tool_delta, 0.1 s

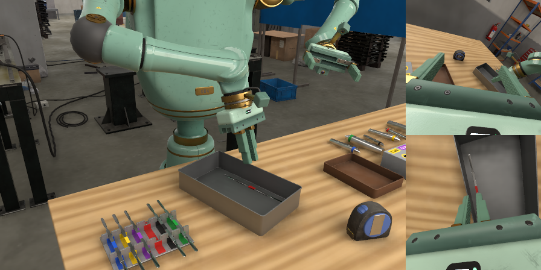R 109 362 683, 23 94 -23, -71 0 -71, 13. L 337 198 848, -12 14 -98, -97 -24 9, 110. Camera 1289, 0 41 91, 100 0 0

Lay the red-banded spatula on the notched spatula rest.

R498513500500500500500 L500500500
